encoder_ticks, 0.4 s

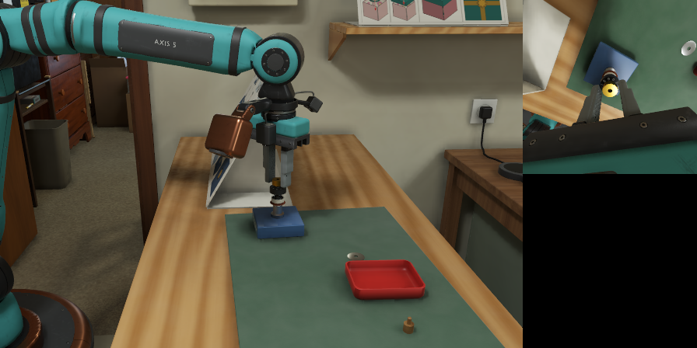R joints 0 12 85 0 82 123, 785 5 116, 0 0 -100, 85 -53 0, 28. Base. Camera 901 -863 450, -16 92 -35, 99 17 0
2044,2187,3020,2049,2979,3443,28,0,0,2048

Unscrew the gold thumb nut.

2045,2188,3019,2050,2983,3936,28,0,0,2048
